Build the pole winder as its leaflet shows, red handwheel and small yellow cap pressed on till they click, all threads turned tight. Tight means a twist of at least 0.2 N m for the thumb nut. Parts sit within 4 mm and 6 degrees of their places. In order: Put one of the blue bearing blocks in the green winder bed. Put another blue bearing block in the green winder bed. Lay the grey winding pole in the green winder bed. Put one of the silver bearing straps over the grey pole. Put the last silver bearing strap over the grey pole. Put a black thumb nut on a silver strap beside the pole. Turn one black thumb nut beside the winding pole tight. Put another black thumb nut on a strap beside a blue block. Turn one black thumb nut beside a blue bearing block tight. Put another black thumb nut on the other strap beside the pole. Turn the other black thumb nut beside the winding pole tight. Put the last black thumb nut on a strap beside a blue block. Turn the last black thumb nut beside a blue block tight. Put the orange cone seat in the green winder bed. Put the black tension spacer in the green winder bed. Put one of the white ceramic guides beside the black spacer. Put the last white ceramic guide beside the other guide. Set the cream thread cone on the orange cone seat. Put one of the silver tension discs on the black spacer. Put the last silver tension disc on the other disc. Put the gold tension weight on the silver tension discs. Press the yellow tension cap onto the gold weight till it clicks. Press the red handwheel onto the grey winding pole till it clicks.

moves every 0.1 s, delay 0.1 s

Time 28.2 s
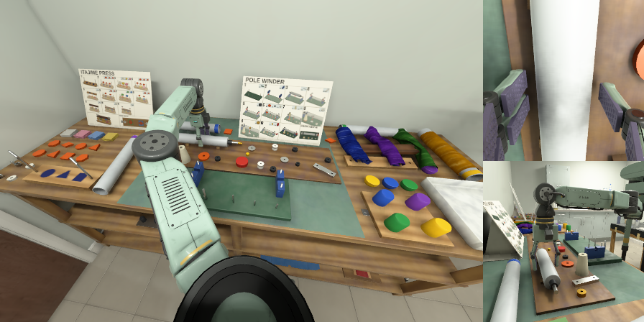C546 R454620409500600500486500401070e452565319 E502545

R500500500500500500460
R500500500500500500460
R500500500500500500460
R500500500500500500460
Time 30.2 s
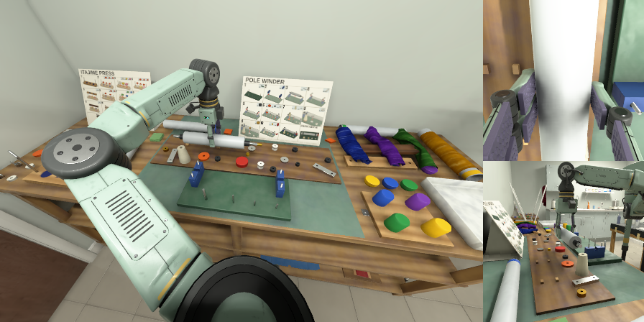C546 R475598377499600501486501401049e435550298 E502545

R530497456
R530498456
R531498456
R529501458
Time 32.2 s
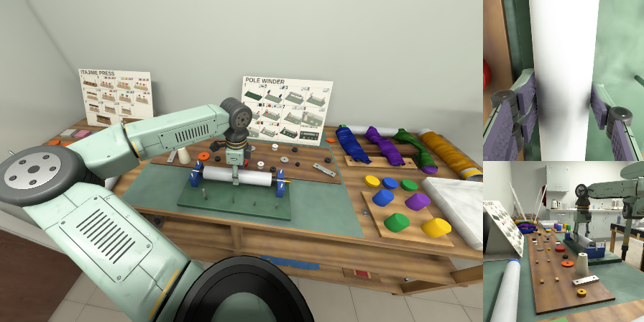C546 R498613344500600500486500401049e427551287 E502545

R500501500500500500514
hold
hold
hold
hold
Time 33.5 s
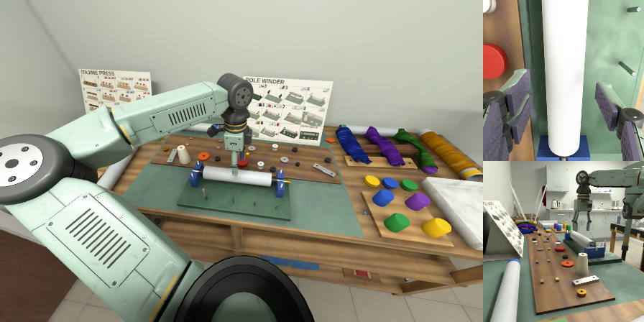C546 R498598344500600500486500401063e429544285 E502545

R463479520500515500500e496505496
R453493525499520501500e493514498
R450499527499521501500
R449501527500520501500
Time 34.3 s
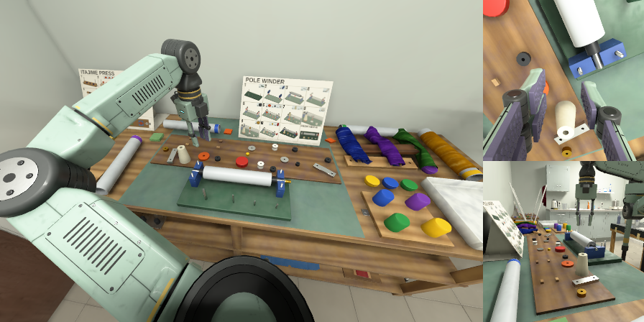C546 R463584363501600500441500419035e426548284 E502545

R449501528501520501500
R449502528501520501500
R448502527501521501500
R453508525501522501500
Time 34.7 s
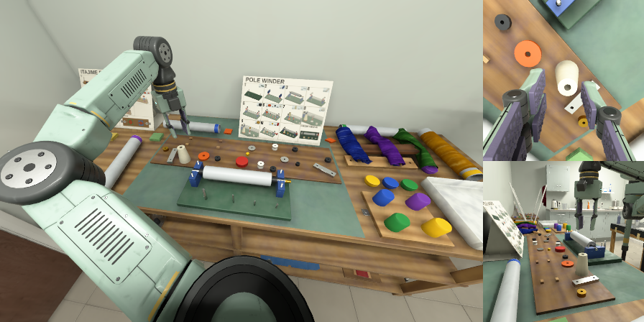C546 R442584374501600500421500439035e429549289 E502545

R458518524501523501500
R468531519501523501500
R478544512501523501500
R488552506501522502500
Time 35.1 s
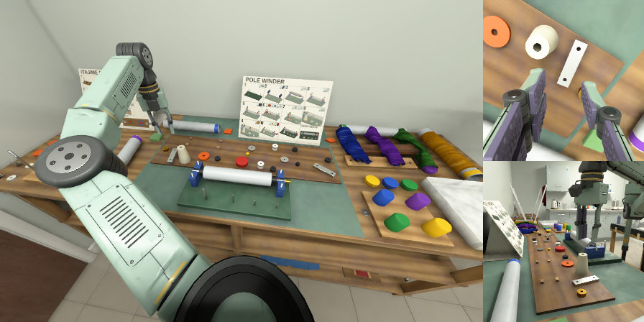C546 R425591383501600500406501467035e432554297 E502545

R495555503501521502500
R499547501501517501500
R500534500500512500500
R500520500500507500500
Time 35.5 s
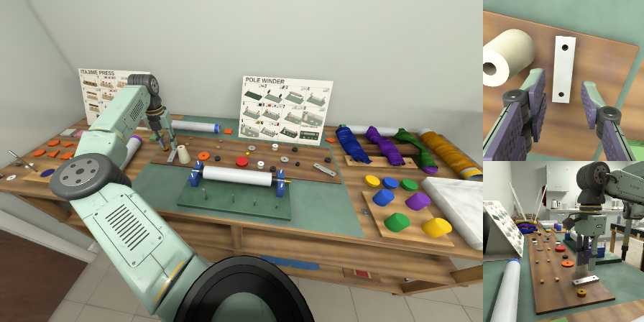C546 R421612385500600500400500495035e429564296 E502545

hold
R500501500
hold
hold
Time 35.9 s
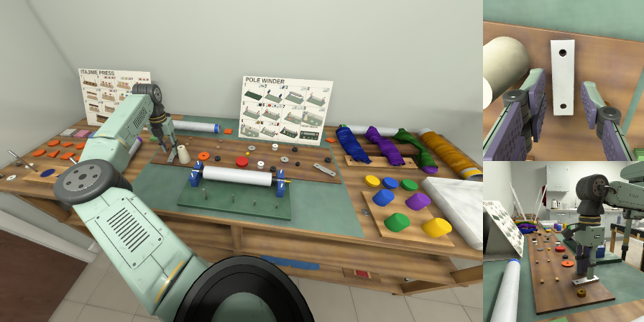C546 R421617385500600500400500502035e428567295 E502545

R500506500
R500512499500499500500
R500515499
R501512500
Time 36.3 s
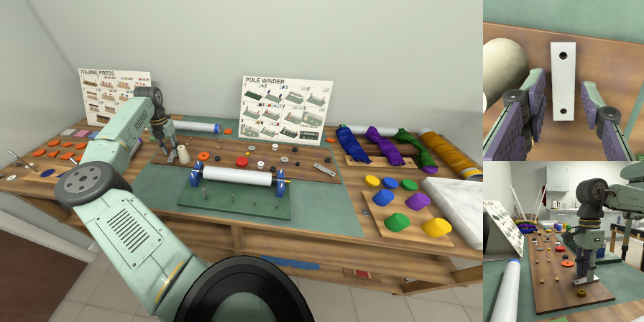C546 R421620385500600500400500501035e428568295 E502545

R501507500
hold
hold
hold
R500500500500500500465
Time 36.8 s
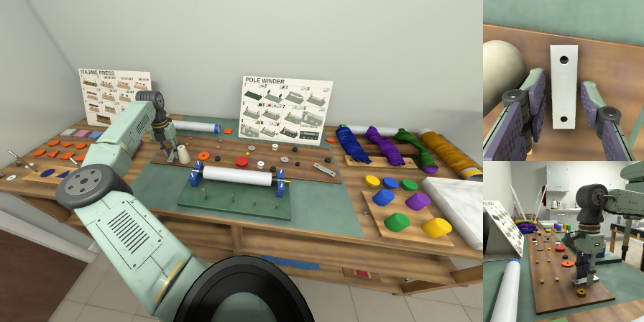C546 R422623385500600500400500501035e428570295 E502545

hold
hold
hold
hold
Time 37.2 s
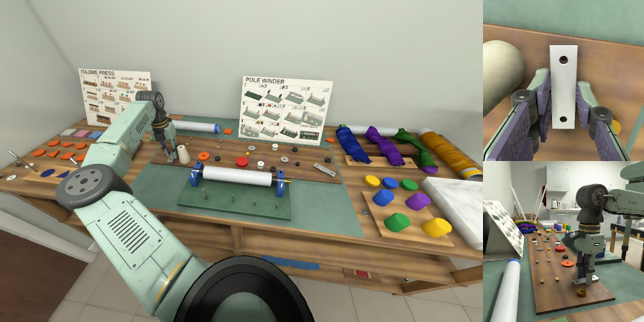C546 R422623385500600500400500501024e428570295 E502545

hold
hold
hold
R500494500
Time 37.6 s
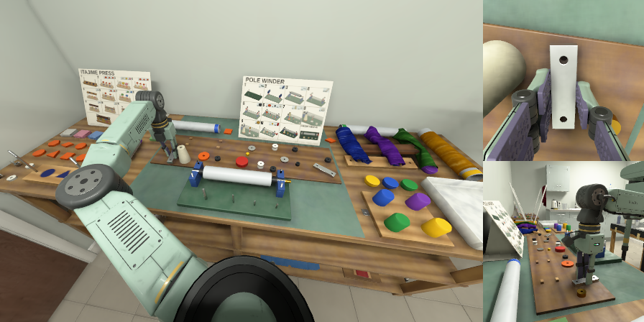C546 R422623385500600500400500501023e428570295 E502545

R500483500
R500469500
R501456500
R506452494
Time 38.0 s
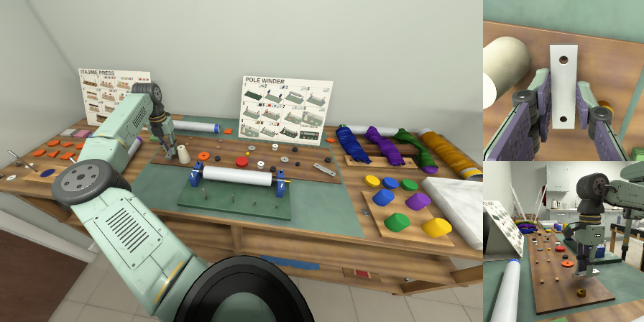C546 R422614385500600500400500501023e428566295 E502545

R515455483500502500500
R523467472500503500500
R530482465500504500500e485483467
R536493460499505499500e485485464
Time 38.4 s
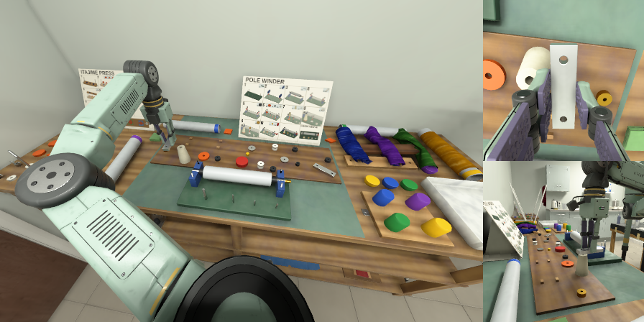C546 R429598377499600501400499504023e427557290 E502545

R537498458499505499500
R537498458499505499500
R534498461499504499500
R530498467498504498500
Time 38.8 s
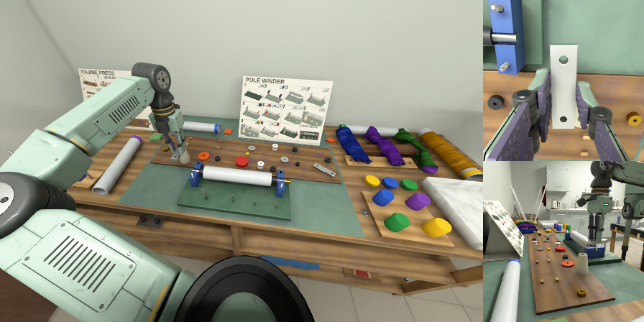C546 R442596362499600501401498510023e421553275 E502545

R522499476
R513500486499502499500
R506500493
hold
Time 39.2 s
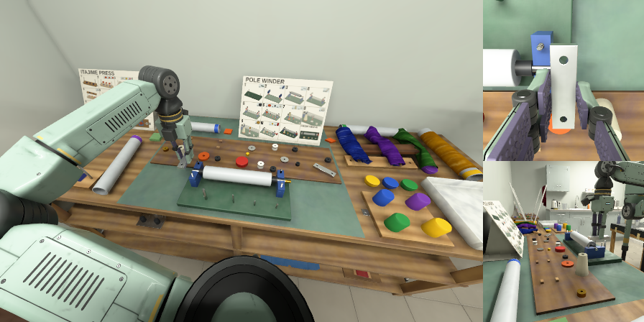C546 R451596351500600500401500514023e419552268 E502545

hold
hold
R509502499
R516504498
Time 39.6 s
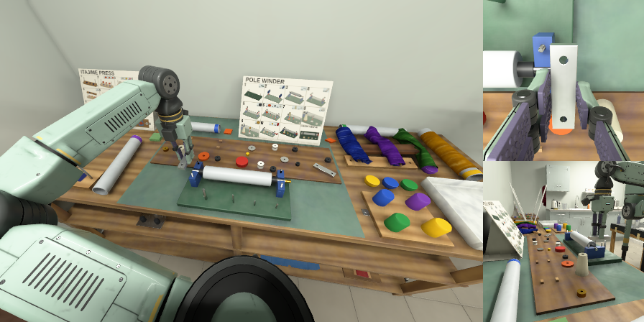C546 R452596351500600500401500514023e419552268 E502545

R516509498
R511513498
R505514499
R502511499
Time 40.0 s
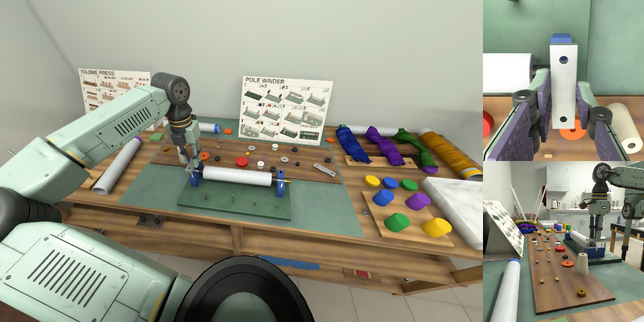C546 R457599350500600500401500515023e419553270 E502545

R501510500
R500510500
R500512500
R500512500
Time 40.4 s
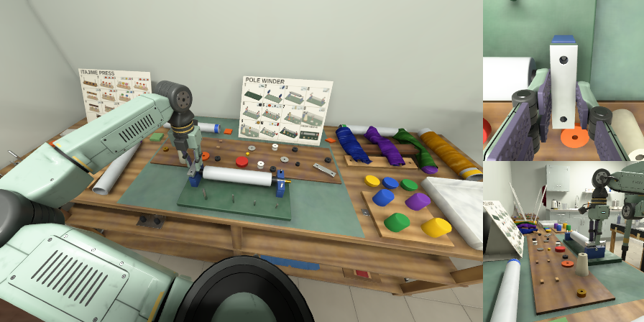C546 R458604350500600500401500515023e418555270 E502545

R500508500
R500503500
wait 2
R500501500500500500510
hold
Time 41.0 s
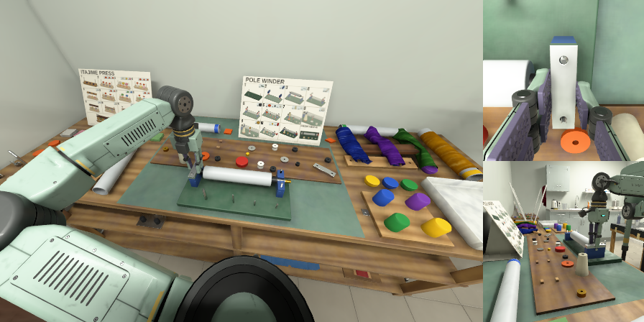C546 R458607350500600500401500515023e418556270 E502545

hold
hold
hold
hold
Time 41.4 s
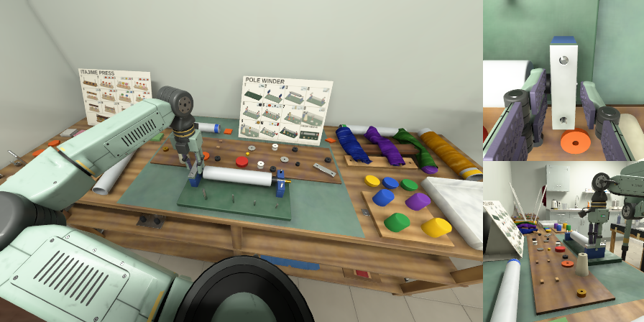C546 R458607350500600500401500515034e418556269 E502545

R500494500
R500484500
R511479501500498500511
R530484503500494500500
R546492504500491500500
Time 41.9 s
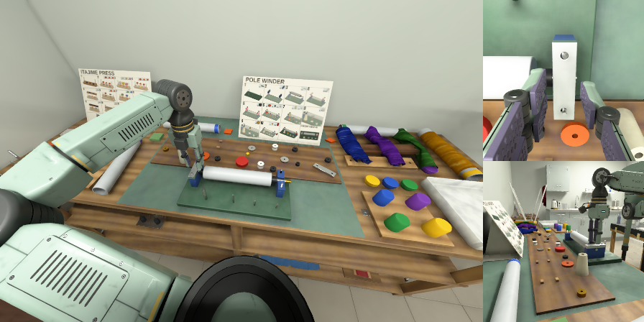C546 R460602350500600500401500513035e419554270 E502545

R552498505500490500500
R554501505500490500500
R555502505500490500500
R556502506500490499500
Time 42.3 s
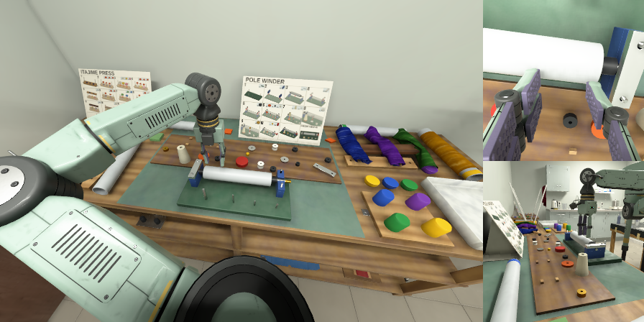C546 R477600351500600500400500502045e425548281 E502545

R556502505500490499500e523494534
R554502505500490500500
R555503505500490500500e527502537
R555502506501489499500e529509538
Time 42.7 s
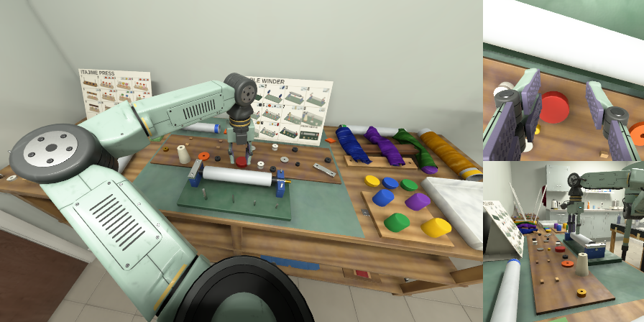C546 R503601354499600500401499485044e435545295 E502545

R556502506501489499500e533506536
R555502505500490499500
R554502505500490500500
R554502505500490500500
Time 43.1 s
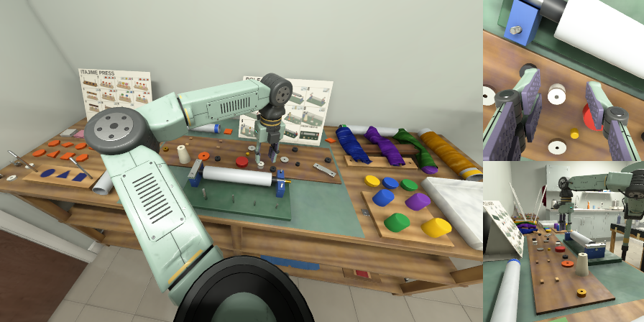C546 R526602356500600500405500470045e449546310 E502545

R555502505501490499500
R555502506501490499500e542507525
R555502506501490499500e545515526
R554503505500490499500e546512521
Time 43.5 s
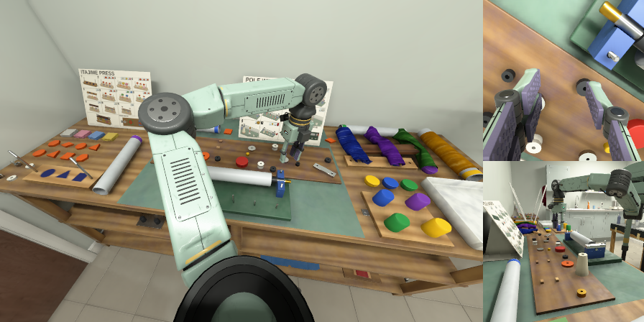C545 R550603359500600500410500456045e468545322 E502545

R555502505500490500500e550505516
R554502505501490500500
R555504505501489500500
R549512505501489499500
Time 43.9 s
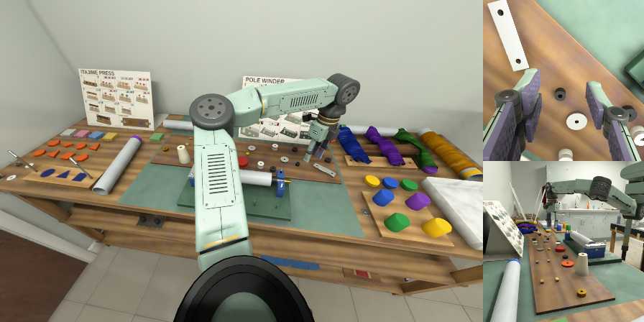C546 R572604361499600500418499443044e488548329 E502545

R540525504501488499500
R526531503501490499500
R513528502500493499500
R503518501500496499500
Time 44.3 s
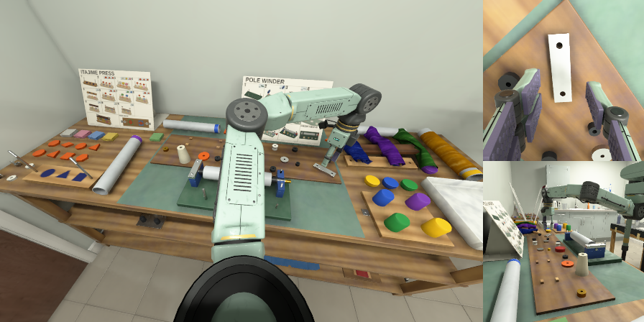C546 R589612362499600500428499431045e505552331 E502545

R500508501
hold
hold
hold
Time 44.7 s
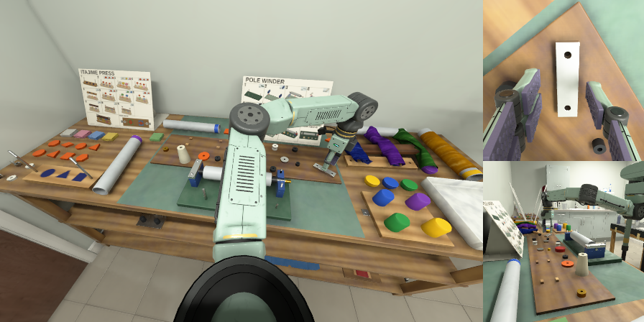C546 R591617363500600500430500428045e506555332 E502545

R498506499500499500500
R497511499500498500500
R497514499
R499512499
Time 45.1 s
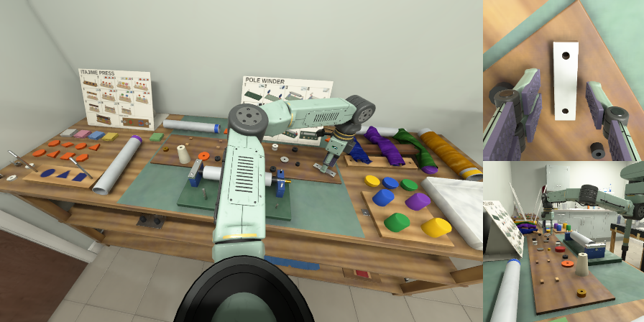C546 R590620362500600500432500427045e505555332 E502545

R500507499
R500502500
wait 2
R500500500500500500460
R500500500500500500460
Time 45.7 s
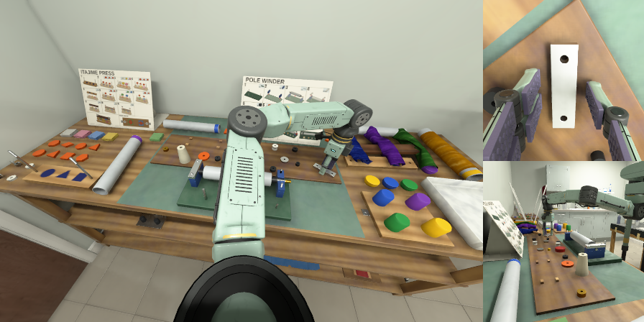C546 R590623362500600500432500427045e504557333 E502545

R500500500500500500460
R500500500500500500463
hold
hold
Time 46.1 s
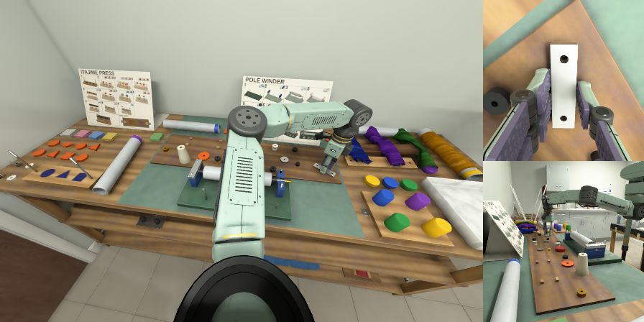C546 R590623362500600500432500427024e504557333 E502545

hold
hold
R500495500
R499486500
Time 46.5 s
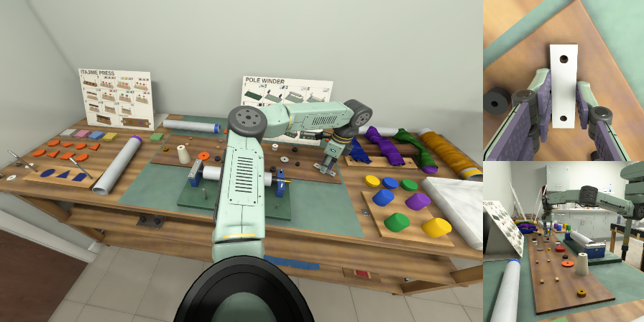C546 R590623362500600500432500427023e504557333 E502545

R492480496501504500500
R481479490500512500500
R471480485500518500500
R466482482499520501500
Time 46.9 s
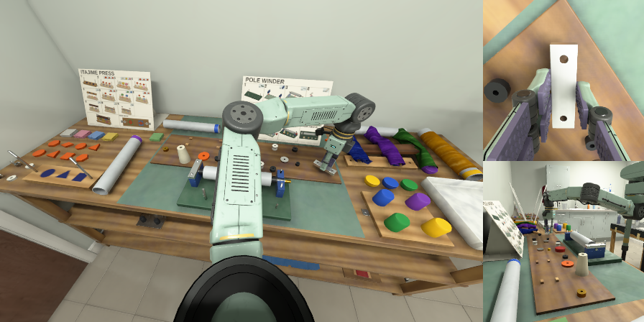C546 R586616360500600501426501432023e500553332 E502545

R464483481499521501500
R463483481499522501500
R464483481499522500500
R463483480499522500500e462498489
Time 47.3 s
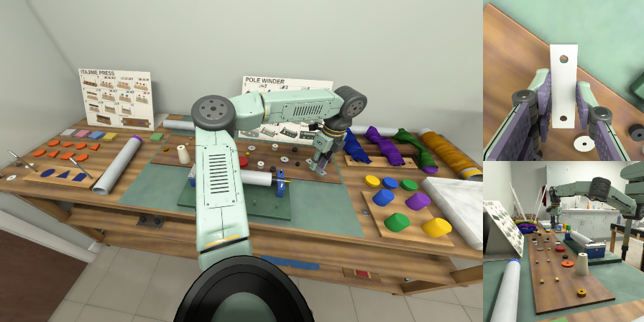C546 R572608353500600501410500457023e484549328 E502545

R463483480500521501500e464499488
R463484481500522501500
R465484482499521501500
R467485483499520500500
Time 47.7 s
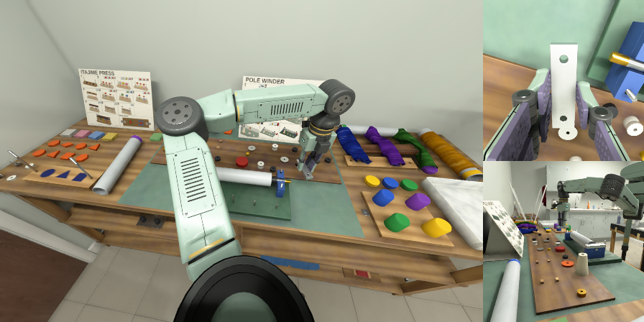C546 R558602345500600501401500483023e468548323 E502545

R472487485499517500500
R480491489499512501500
R488495493499507501500
R495498497
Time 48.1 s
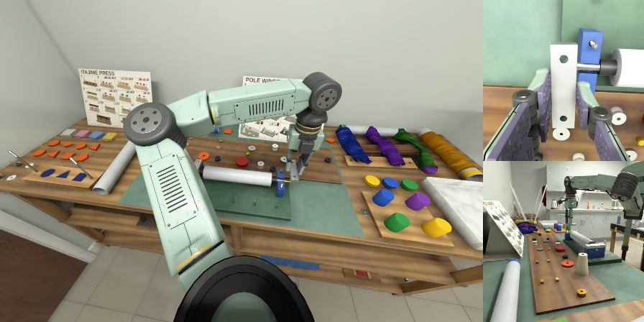C546 R545596339500600501401500511023e458548317 E502545

hold
hold
hold
R492501501500501500500
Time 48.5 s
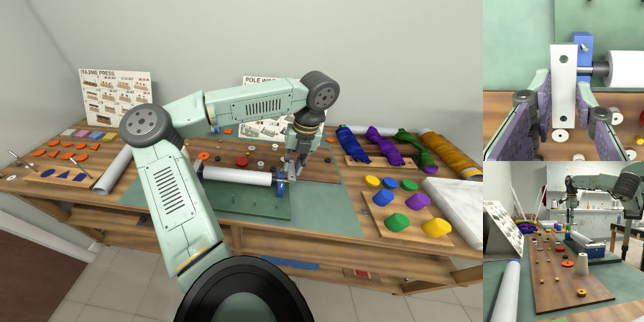C546 R543596338500600500401500514023e456548317 E502545

R484503502
R484509502
R489513502
R495514501
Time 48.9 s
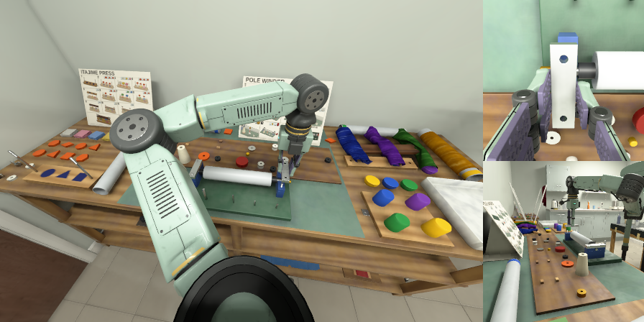C546 R538598338500600500401500515023e452550315 E502545

R498511500
R500510499
R500510500
R500512500
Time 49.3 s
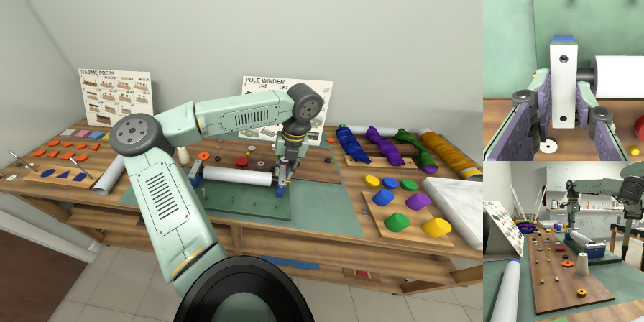C546 R537603338500600500401500514023e451552314 E502545

R500512500
R500508500
hold
R500500500
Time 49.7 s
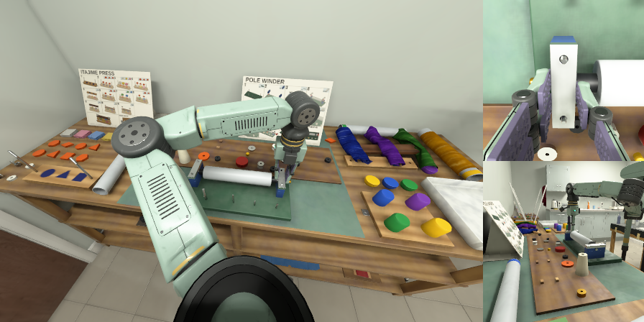C546 R537607338500600500401500515023e450554315 E502545

hold
R500500500500500500510
hold
hold
hold
